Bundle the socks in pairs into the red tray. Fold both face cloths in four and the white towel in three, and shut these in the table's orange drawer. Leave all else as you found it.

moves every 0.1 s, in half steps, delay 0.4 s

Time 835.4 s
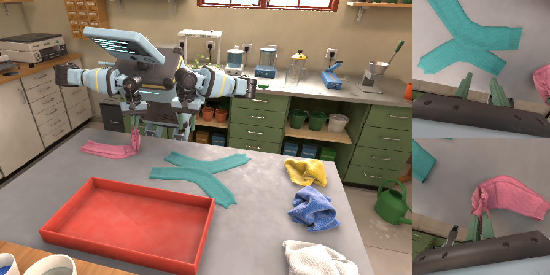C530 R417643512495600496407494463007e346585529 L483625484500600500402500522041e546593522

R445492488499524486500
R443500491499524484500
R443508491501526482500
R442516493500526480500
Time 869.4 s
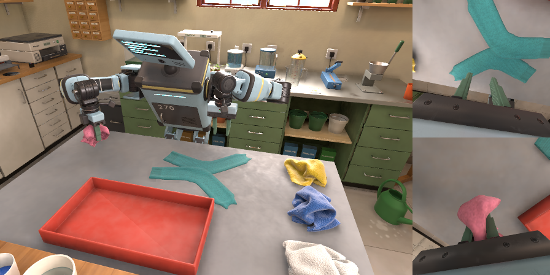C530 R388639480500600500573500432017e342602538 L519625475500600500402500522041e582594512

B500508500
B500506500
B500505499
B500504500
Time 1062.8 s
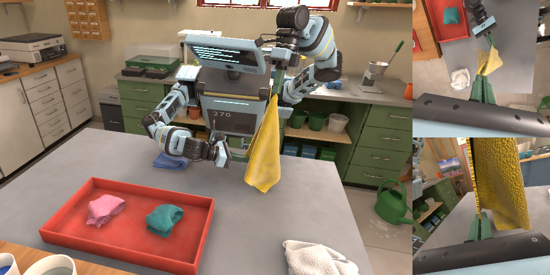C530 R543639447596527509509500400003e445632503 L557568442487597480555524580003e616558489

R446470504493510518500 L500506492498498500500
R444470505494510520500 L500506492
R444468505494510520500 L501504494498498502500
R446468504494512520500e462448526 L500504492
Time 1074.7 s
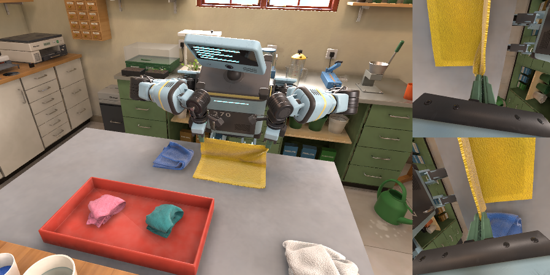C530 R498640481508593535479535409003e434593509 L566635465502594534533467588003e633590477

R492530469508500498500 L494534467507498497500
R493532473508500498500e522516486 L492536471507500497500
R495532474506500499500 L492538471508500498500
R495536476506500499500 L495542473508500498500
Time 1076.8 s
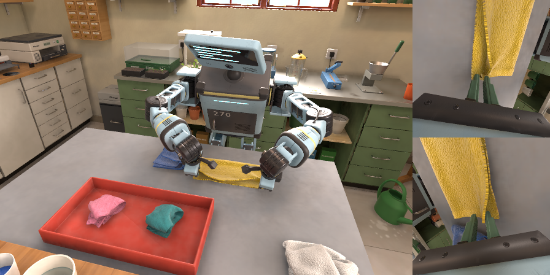C530 R493664461511585551481553417021e449610499 L561662443507585553528448580018e611607468

R500452488486514511500 L510462486493512507500
R498454490486516513500 L506460487494514509500
R501464494488516511503 L504462487494514509503
R502474498488518511500 L501468485492514510500
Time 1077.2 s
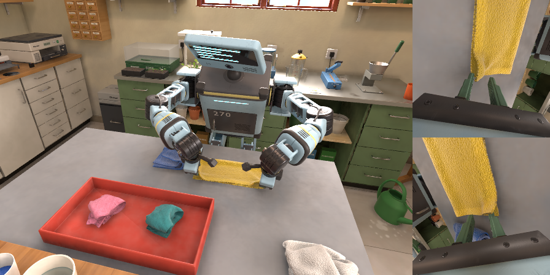C530 R493661460511586550479551416032e449608499 L561658442507585551530449581033e612605468

R504480501490520510500 L497470486492516510500
R507482505492522512500 L495470487492518510500
R507484507492524512500 L495470487492520510500e493458507
R506484509490528512500 L497470484492522510500e496462509
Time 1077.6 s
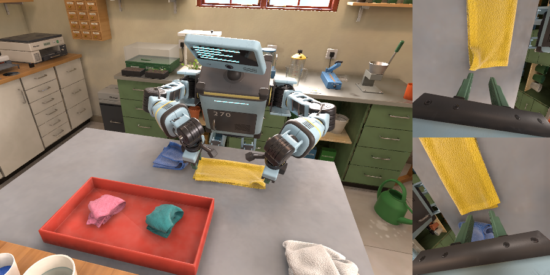C530 R493651458509591540466540415035e447600501 L563650440506588547541455580036e613601469

R508484511490530510503e488472512 L495468485490524512503e499478504
R511486512492532510500e490472512 L493474485490526512500e498488502
R511486512494532509500 L495472485490528510500
R511488514494534511500 L493472485490528510500
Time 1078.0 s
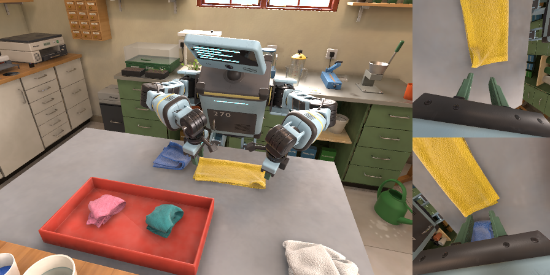C530 R495647458507595532450531419035e445596503 L562644437505591540554464576036e613596470

R511488514492536512500 L493472485490528510500
R513488516492536510500 L495474485490528510500
R514488518491536508500 L495474485488530511500
R514490518491538508500e496472513 L493474483487530509500
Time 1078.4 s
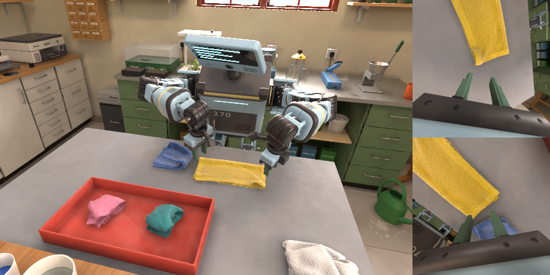C530 R496644461506597524430521432038e442590505 L561637433504595532570474566039e612592471

R511490516493538507500e498472513 L493476485489530508500
R511490516493536507500e500476510 L493476485489530508500
R513492516493536505500e498478511 L495476485489530506500
R514494518493536505500e498476513 L495478485489528504500
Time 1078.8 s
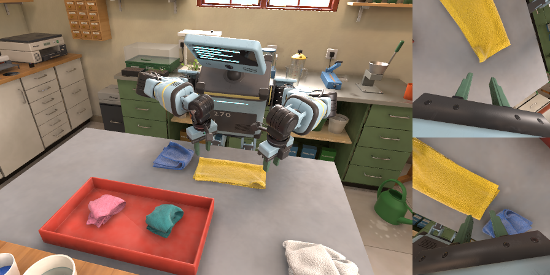C530 R499642464504598517413512452038e441586508 L560632430503597523585485551039e612589471

R512492518493534505500 L493480487491528504500
R511492516493532503500 L495480487491528504500
R511492514493532503500 L495478487491526504500
R511492512494530503500e499494504 L495480487491524504500
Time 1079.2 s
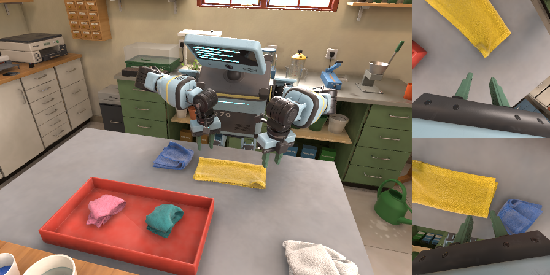C530 R502640468502599511403505477038e441580510 L558626427502599514595494532039e611587472

R511492512494526501503e496502501 L494482489491522504500
R508494511494524501500e496502501 L494484491492520502500
R506494509494522501500e496502501 L496484491494518501500
R505496505e498506498 L499490494496510501500
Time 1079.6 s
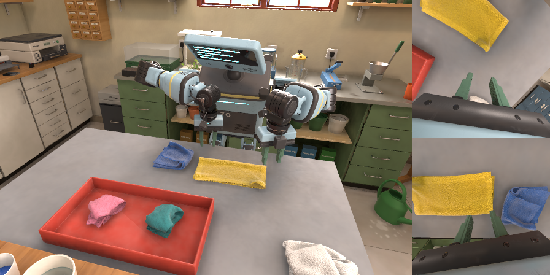C530 R505638472500600504400500505038e441575512 L557621424501600506600498510039e610584473

R502500502500504500500e498502500
R500500500
hold
hold
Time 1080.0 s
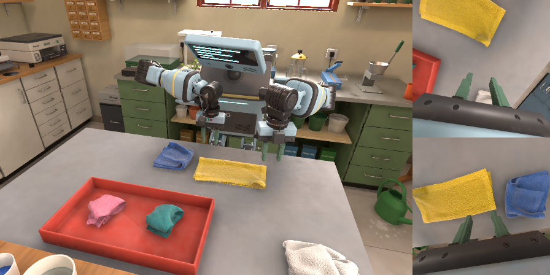C530 R506636474500600500402500520041e440576513 L556618422500600501600500497039e610583473

hold
B500501500
B501505500
B502511500
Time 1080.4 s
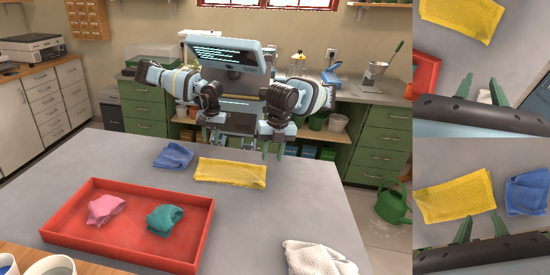C530 R507636474500600500402500522041e440576513 L556618421500600500600500496039e610583473

B504518500
B505523500
B505527500
B506531500
B506534500
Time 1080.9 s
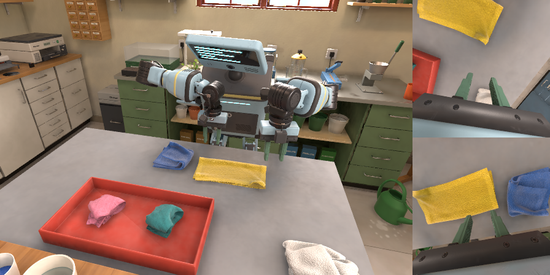C530 R509636473500600500402500522041e442576512 L559618420500600500600500496039e612583472

B507535500
B507536500
B507536500
B506534500
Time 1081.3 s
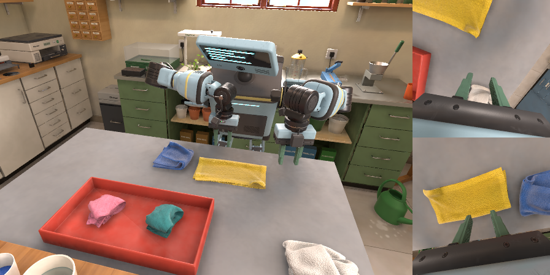C530 R521636468500600500402500522041e453576507 L570617415500600500600500496039e622583468

B506532500
B506529500
B505524500
B504519500
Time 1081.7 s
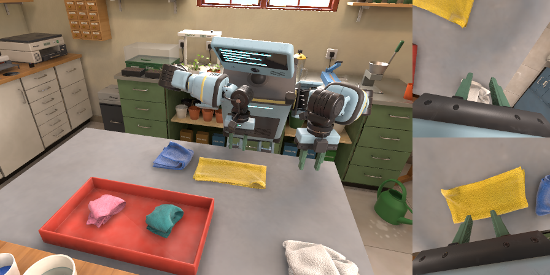C530 R535636461500600500402500522041e467576501 L585618409500600500600500496039e637583461

B502514500
B501508500
hold
hold
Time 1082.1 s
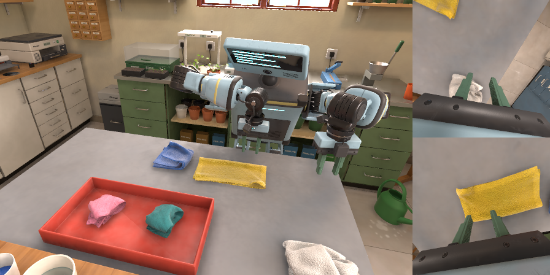C530 R546636456500600500402500522041e479576496 L596618404500600500600500496039e648583456

R511520502500500502500
R525542503501500506500
R535556503502500508500
R537558501502500508503
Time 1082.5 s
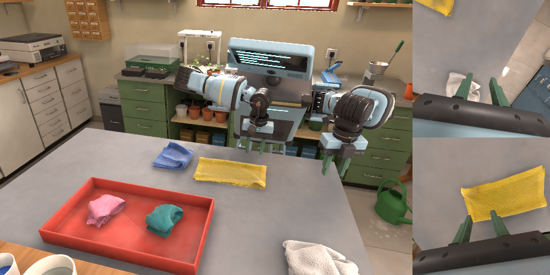C530 R549636455500600500402500522041e483576494 L599618403500600500600500496039e652583455

R537560503502500508500
R535560503502500508500e546518475
R529556503501500506500e539516480
R520550500501500504500
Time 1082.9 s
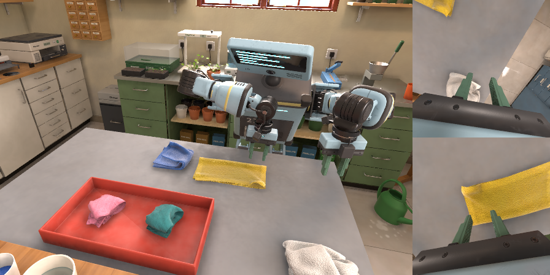C530 R554645456496600501403496522041e487578491 L599618403500600500600500496039e652583455

R508542500
R502536500
R500530500
R500528500
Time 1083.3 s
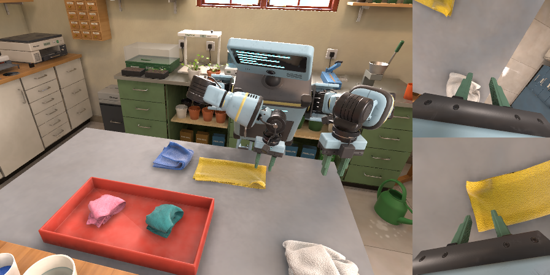C530 R561657457490600502403490522044e497583485 L599618403500600500600500496039e652583455

R500524500
R500520500
R500512500
hold
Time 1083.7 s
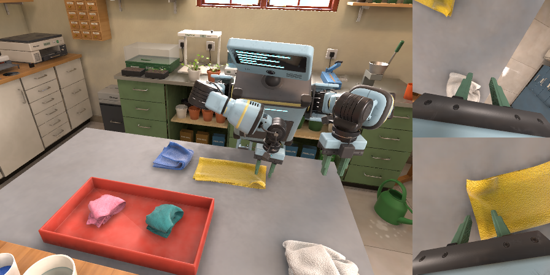C530 R562665457490599502403490522044e499587483 L598618403500600500600500496039e652583455

hold
R498508500500500500494
R496508501500500500486
R494508501
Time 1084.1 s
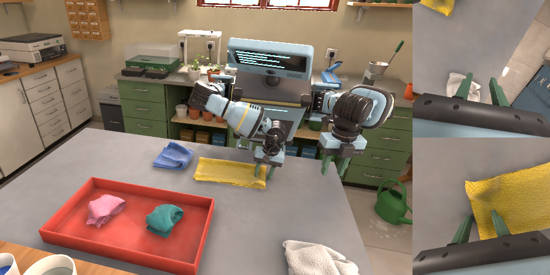C530 R562668457490599502403490522044e499589482 L599618403500600500600500496039e652583455

R496506501500500498490
R496508501
R496508501500500498490
R494508501
R496510503502500498492
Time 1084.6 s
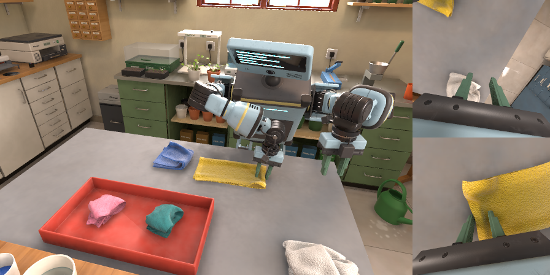C530 R561668457489599502403489522027e499589482 L598618403500600500600500496039e652583455

R494510503
R496510503500500498494
R494510503500500498494e494496503
R493510503502500500494e498500500
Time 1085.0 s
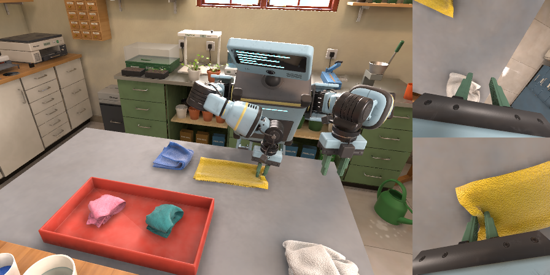C530 R559667457489599502403489522013e497588483 L599618403500600500600500496039e652583455

Re498506498
hold
hold
hold
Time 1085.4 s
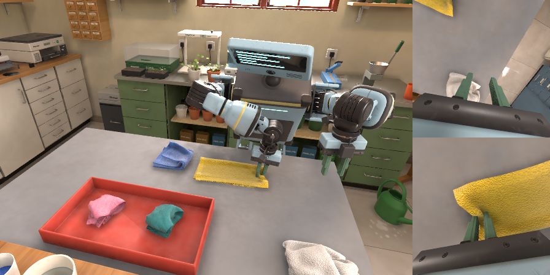C530 R559667457490599501403490522012e497588483 L599618403500600500600500496039e652583455

R490494502500500498500
R484476503499500494500
R482460503498500492500
R483454505498500490495
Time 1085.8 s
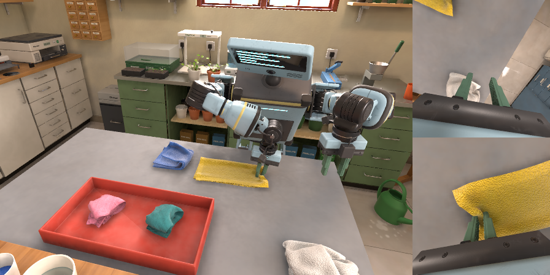C530 R559667457490599502403490522012e496588483 L599618403500600500600500496039e652583455

R482452503498500490495e464480523
R482456503498500490500e464478525
R478462504498500490500
R474464505498500488500
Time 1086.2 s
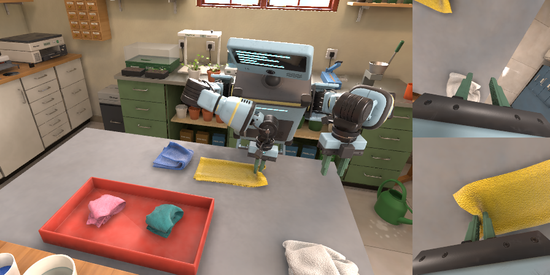C530 R556661458494600501403494522009e492586485 L598618403500600500600500496039e652583455

R471466506497500486500
R467468506497500484500
R465470507497500484500
R461472508497498484500
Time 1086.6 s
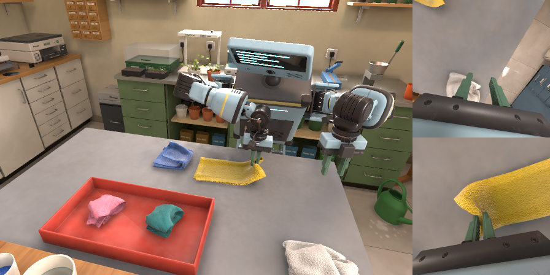C530 R552652459502600499403502522009e483582491 L599618403500600500600500496039e652583455

R459474508497498484500
R458478506497500482500e446512547
R461484508497500482500
R461490508497500482500
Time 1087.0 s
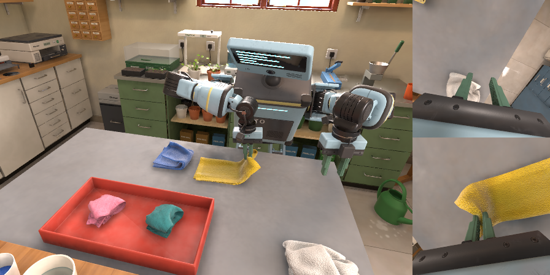C530 R544646460513599497403514522008e472583498 L599618403500600500600500496039e652583455

R459496508497500482500
R459502508496500480500
R459508508496500480500
R457512508496500478500
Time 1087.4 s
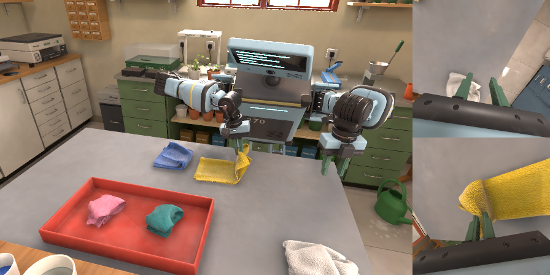C530 R534641462528596494406528521007e457587510 L599618403500600500600500496039e652583455

R457514508496500478500
R457518508496500478500
R459518508496500478500e471534559
R461516508494500481500e478526553
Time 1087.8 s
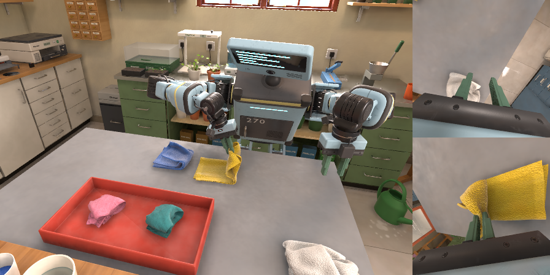C530 R527642463539592491411540520007e449593519 L599618403500600500600500496039e652583455

R465514507495500483500
R471512506497500484500
R482510503
hold
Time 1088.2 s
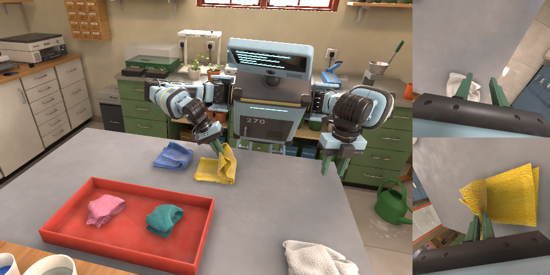C530 R517646465553584488418555519007e442601531 L599618403500600500600500496039e652583455

hold
hold
hold
hold
